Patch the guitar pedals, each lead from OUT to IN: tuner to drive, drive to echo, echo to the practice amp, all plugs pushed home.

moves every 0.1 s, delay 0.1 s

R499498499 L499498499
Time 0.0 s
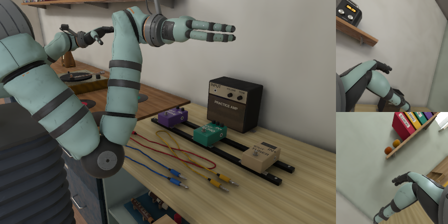C523 R524512372600504508508503400081t513490603i518589604m503590605e464575361 L445527496578514439439541432081t513510603i518411604m503411605e334569499

R499495499e496500508 L499495499e496491506
R498488499e489496518 L498487499e491476512
R497480499e485488521 L498480499e489465513
R498478499e484483519 L498478499e490461511
R499482500e485484516 L499482499e492466509
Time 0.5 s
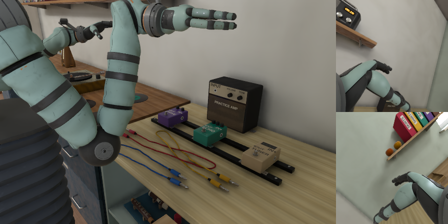C523 R524505372600504508508503400081t513490603i518589604m503590605e460572368 L445521496578514439439541432081t513510603i518411604m503411605e332560503

R500490500e487491513 L500490499e494476507
Re492498510 L501497500e497489505
hold
L500499500
hold
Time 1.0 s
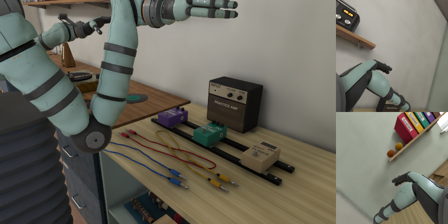C523 R524502372600504508508503400081t513490603i518589604m503590605e455568374 L445518497578514439439541432081t513510603i518411604m503411605e329549506

hold
B500500502
B501500509
B501500520
B502500531
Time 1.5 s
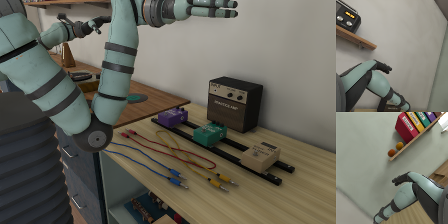C523 R524502375599504510510503400081t513490603i518589604m503590605e455568375 L443518498579514440440541431081t513510603i518411604m503411605e328550505

B503500542
B504500551
B504500558
B504500565
B505500571
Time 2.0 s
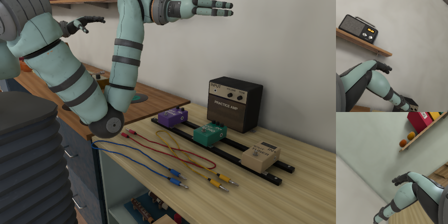C523 R528502406596504528528503404081t513490603i518589604m503590605e459568391 L424518511589514456454541421081t513510603i518411604m503411605e311550498

B505500574
B505500576
B505500576
B505500574
B505500571
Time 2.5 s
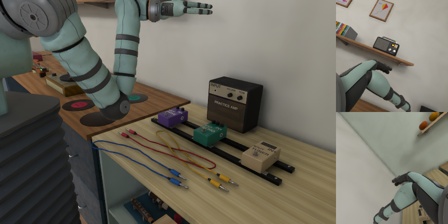C523 R521502452584504555554503416081t513490603i518589604m503590605e460568419 L392518524598514484479541411081t513510603i518411604m503411605e288550478

B505500567
B504500561
B503500552
B503500543
B502500534
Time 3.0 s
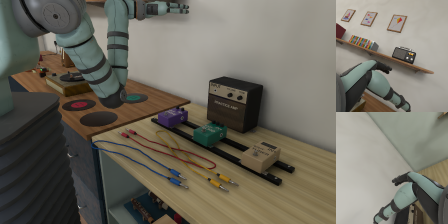C523 R506502487569504573572503431081t513490603i518589604m503590605e454568441 L363518527599514507500541409081t513510603i518411604m503411605e272550457

B502500524
B501500512
hold
hold
hold
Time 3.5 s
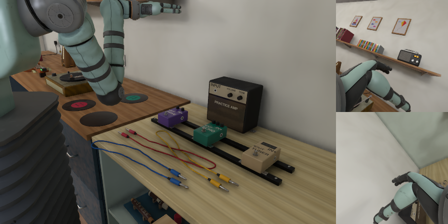C523 R500502496564504577577503436081t513490603i518589604m503590605e451568448 L356518526598514513506541409081t513510603i518411604m503411605e269550450

hold
hold
hold
R505501495499502501500t500505501i500495501m500494500
R511504490498504502500t500511501i500489501m500489500
R518507485496507503500t500511501i500488501m500488500
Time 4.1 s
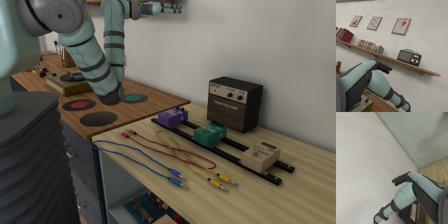C523 R501502495565505576576503435081t513491604i518588605m503588605e451568448 L356518526598514513506541409081t513510603i518411604m503411605e269550450

R525511480495510505500t500512500i500489500m500488500
R530515475495512507500t500511500i500489500m500488500
R534518471495514508500t500511500i500489500m500488500
R534520469495515509500t500512500i500489500m500488500
R533522469496515510500t500511500i500488500m500488500
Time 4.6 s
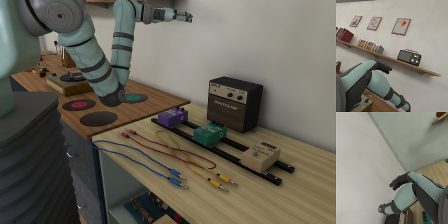C523 R516510483577519561561504421048t513509605i518569606m503569605e452569446 L356518526598514513506541409081t513510603i518411604m503411605e269550450

R531523469497515511500t500510500i500494500m500495500
R530523469499515512500t500503500i500495500m500495500
R528524469500515512500t500503500
R525525470501514512500t500503499i500496499
R523525470502514513500t501510498i500493498m500496499
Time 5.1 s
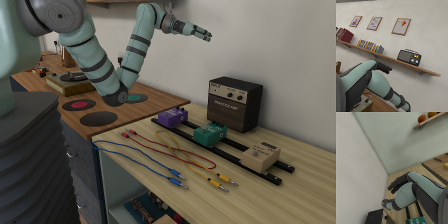C523 R533525465585538537536511407025t513520605i518558606m504558605e455568446 L356518526598514513506541409081t513510603i518411604m503411605e269550450

R521525471503514513500t500501500i500500499m500499500
R518526472504513513500i500502501
R516526472504513513500m500502500
R514526472504513513500m500501500
R513526473505512513500e512495501
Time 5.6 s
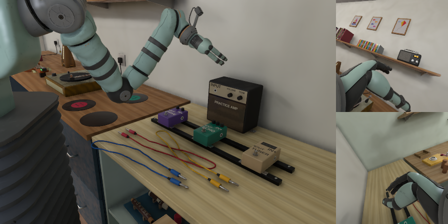C523 R544541449580557519507523403021t513523604i518556606m503556605e459565448 L356518526598514513506541409081t513510603i518411604m503411605e269550450

R511527473505511513500
R509527473505511513500
R507527474505511513500
R506528475505511514500
R504528475505511514500
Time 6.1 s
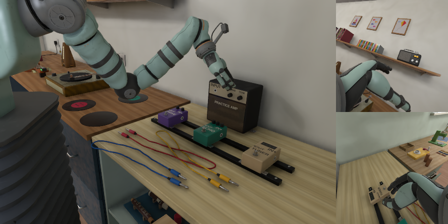C523 R550557434567574510479531407022t513522605i518556606m503557605e466562449 L356518526598514513506541409081t513510603i518411604m503411605e269550450

R503528475505511514500
R501529475504510515500
R500530475503509515500
R499531475503509515500
R497531475503509515500
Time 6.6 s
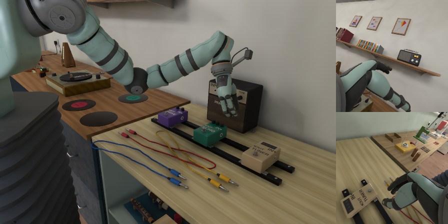C523 R551576420545589506453529417022t513522605i518556606m503557605e474558448 L356518526598514513506541409081t513510603i518411604m503411605e269550450

R495532475502509515500e516497483
R494533475500508516500e516498479
R492532476499507515500e515498478
R491530479499506514500
R492526481498505512500
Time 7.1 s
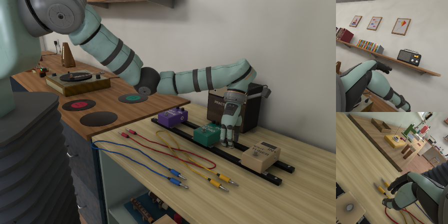C523 R547595407517599503433514427022t513522605i518556606m503557605e483556438 L356518526598514513506541409081t513510603i518411604m503411605e269550450

R493521484498503509500
R494514489498502506500
R496508494499501503500
R497503497500501501500
hold
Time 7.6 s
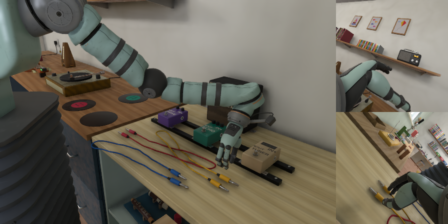C523 R543607400500600500428500431022t513522605i518556606m503557605e487554429 L356518526598514513506541409081t513510603i518411604m503411605e269549450

R499498499500500500500
hold
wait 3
R499497498
hold
R499497499
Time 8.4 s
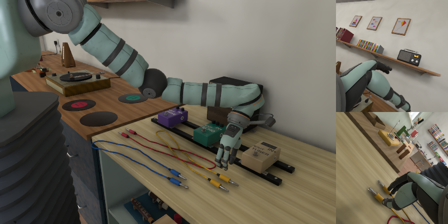C523 R543607399500600500427500431022t513522605i518556606m503557605e488554429 L356518526598514513506541409081t513510603i518411604m503411605e269549450

hold
hold
R498503499500499500500
R497508500
R496513500500498500500
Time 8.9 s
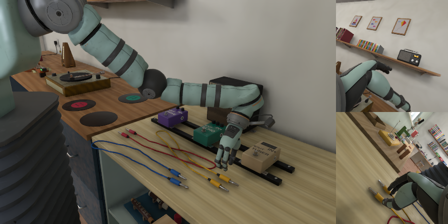C523 R543608399500600500428500431022t513522605i518556606m503557605e487555429 L356518526598514513506541409081t513510603i518411604m503411605e269549450

R496518500
R497517500501499500500
R498515499
R499511499
R500506500
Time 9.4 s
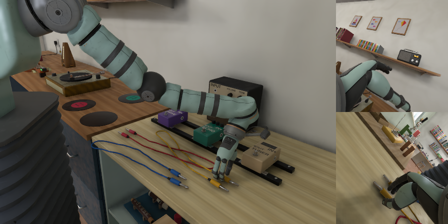C523 R541618400499600500429500429022t513522605i518556606m503557605e487556425 L356518526598514513506541409081t513510603i518411604m503411605e269549450

R499502499500500499500
hold
hold
Ri500501500
Rt500504500i500496500m500497500
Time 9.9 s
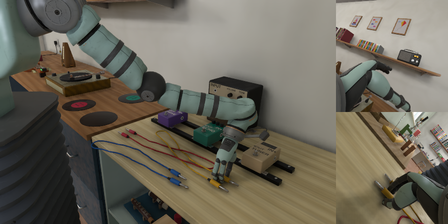C523 R541618400500600500429500429022t513522605i518556606m503557605e487556425 L356518526598514513506541409081t513510603i518411604m503411605e269549450

R500499500t500506500i500494500m500495500
R500497500m500495500
R500497499t500505500i500493500m500495500
Rt500505500i500494500m500495500
Rt500500499i500499500m500495500
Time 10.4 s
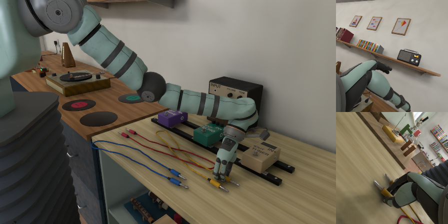C523 R542618400500600500429500429012t513527605i518550606m503551606e487556425 L357518526598514513506541409081t513510603i518411604m503411605e269549450

Rt500505498i500495498m500499499
Rt501512496i499492497m500498498
Rt502519494i499489496m500497498
Ri499489496m500496498
Ri500488495m500495498
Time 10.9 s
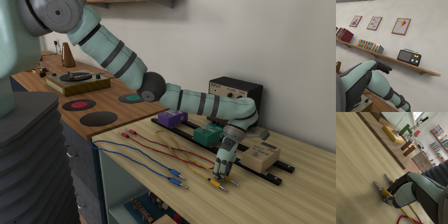C523 R542618400500600500429500429009t513528604i517549606m503550605e487556425 L356518526598514513506541409081t513510603i518411604m503411605e269549450

R499497499
R499490499
R499483500
R499477499503500497500
R499472499506501494500
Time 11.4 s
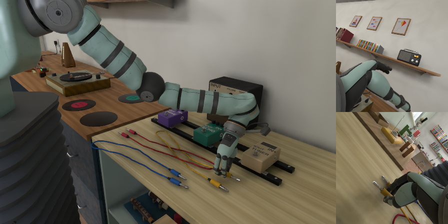C523 R542613400501600501429501429009t513528604i519549606m503550605e486557427 L356518526598514513506541409081t513510603i518411604m503411605e269549450

R500466504509501491500
R501464509510501489500
R505470518511502488500e495497519
R509479527511502488500e497494519
R511489532511501489500e497493521
